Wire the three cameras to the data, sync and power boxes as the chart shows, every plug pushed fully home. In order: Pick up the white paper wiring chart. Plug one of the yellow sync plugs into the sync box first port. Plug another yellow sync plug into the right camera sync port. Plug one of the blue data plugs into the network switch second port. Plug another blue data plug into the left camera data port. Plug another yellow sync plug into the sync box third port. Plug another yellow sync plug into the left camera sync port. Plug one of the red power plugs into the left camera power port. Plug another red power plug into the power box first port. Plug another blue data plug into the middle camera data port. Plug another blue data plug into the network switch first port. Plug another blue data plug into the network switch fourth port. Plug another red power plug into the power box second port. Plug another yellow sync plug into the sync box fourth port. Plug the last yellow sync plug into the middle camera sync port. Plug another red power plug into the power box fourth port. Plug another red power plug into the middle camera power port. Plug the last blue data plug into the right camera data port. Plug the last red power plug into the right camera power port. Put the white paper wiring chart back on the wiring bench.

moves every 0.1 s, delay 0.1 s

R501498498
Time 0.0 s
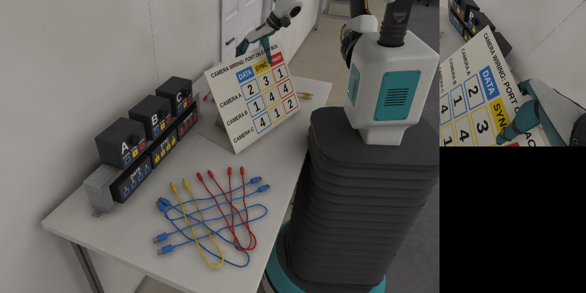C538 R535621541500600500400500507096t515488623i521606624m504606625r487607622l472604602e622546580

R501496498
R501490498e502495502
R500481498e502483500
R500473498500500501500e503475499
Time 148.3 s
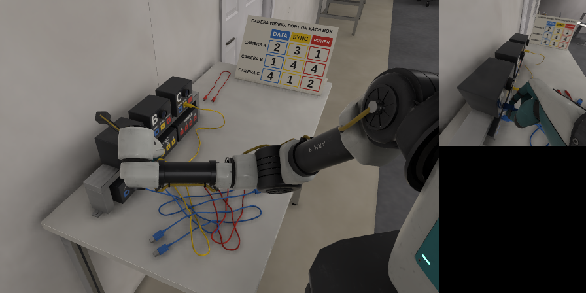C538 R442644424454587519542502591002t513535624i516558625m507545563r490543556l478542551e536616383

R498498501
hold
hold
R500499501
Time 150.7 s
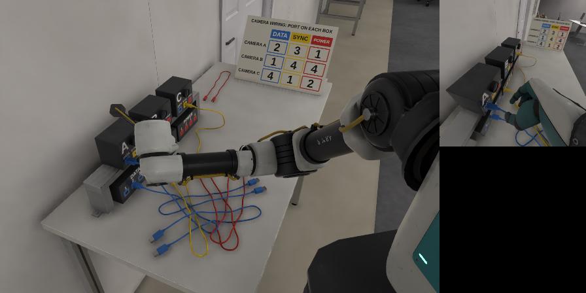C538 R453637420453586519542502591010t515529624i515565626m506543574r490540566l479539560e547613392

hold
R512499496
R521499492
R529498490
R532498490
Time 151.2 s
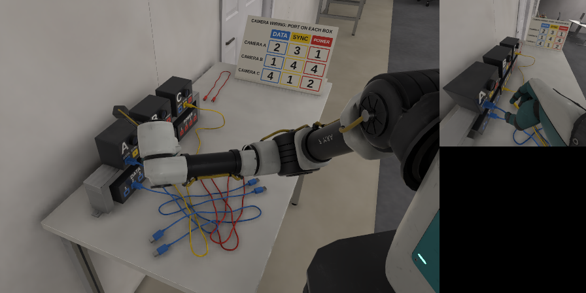C538 R457637417453586519542502591010t515529624i515565626m506543574r490540566l479539560e552612395

R532498490
R529498491
R519498495
R510499499
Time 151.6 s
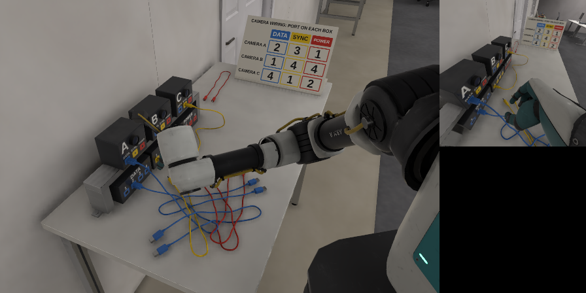C538 R468637413453586519542502591010t515529624i515565626m506543574r490540566l479539560e560608401

hold
R503498502501500500500
hold
hold
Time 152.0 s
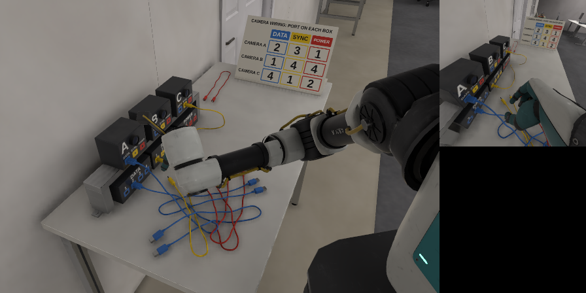C538 R468637413453586520542502591010t515529624i515565626m506543574r490540566l479539560e560608401

hold
Rt500499500i499502500
Rt500491502i499512502
Rt500476502i499526501
Rt501466500i500534499
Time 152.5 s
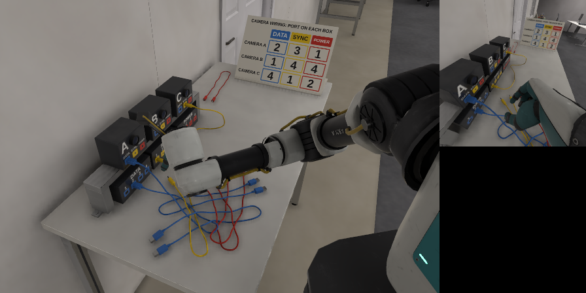C538 R468637413453586520542502591019t514524625i515572627m506544574r490540566l479539560e560608401

Rt501468497i501528496
hold
hold
hold
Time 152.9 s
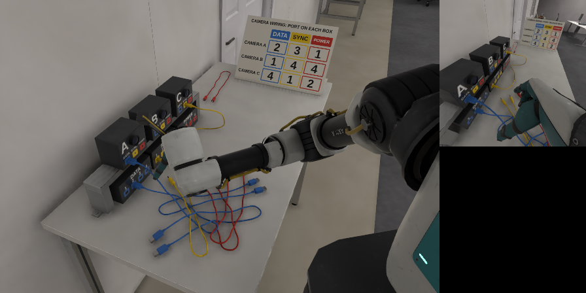C538 R468637413453586520542502591068t515489623i515601625m506544574r490540566l479539560e560608401

hold
hold
hold
R498504495499502503500t500512501i500494500
R493509488498505505500t500516500i500489500
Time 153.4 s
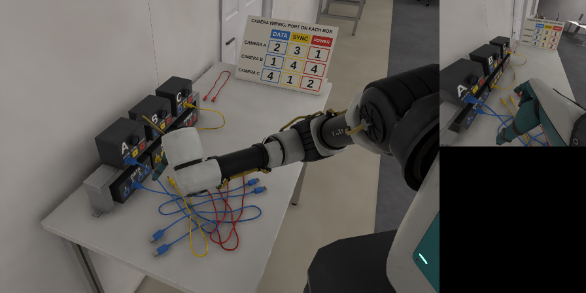C538 R468637412453586520542502591067t515490624i515601625m506544574r490540566l479539560e560610399

R487515481498508505500t500515498
R484516479500510504500t500511493i500489490
R484517478501511502500t500512486i500488483
R487515481502510501500t500510486i500489484
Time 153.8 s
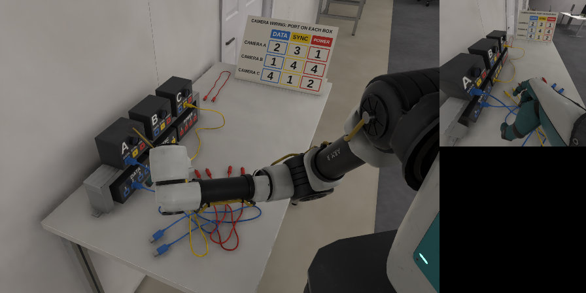C538 R461644405451584525553506584038t516510617i516582616m506544574r490540566l479539560e551625377

R493509488502506500500t501511489i501491491
Rt501510495i501490498
R502500500i501489500
Rt501508500i501495500
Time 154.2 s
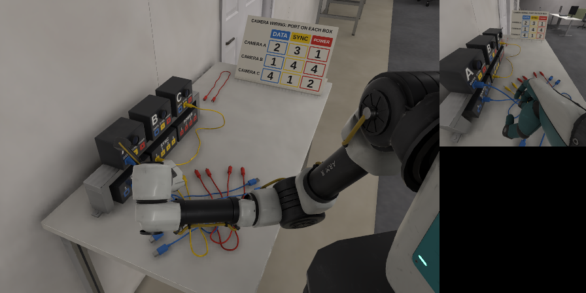C538 R459646402453583529557504582019t517523606i517569608m506544574r490540566l479539560e547627370

Rt500502500i500498499
Rt500505498i501492496m500500498r500500498l500500498 B500500498
Rt500500499i500498500m500501500r499500500l500499500 B502502489
Rt501501500i500500501m500500501l500500501 B504505473
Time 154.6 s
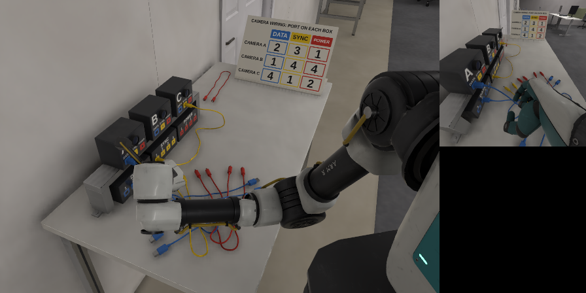C538 R460646403453583529558504581010t517528605i518563606m506544573r490540565l479539559e548627369

Rt501506498i501495498m500500499r500500499l500500499 B507509455
Rt500500501i500501500m500500501r501500500l500501500 B509511442
Rt500500501 B511512435
Ri499504502m500500501r500500501l500500501 B511512435
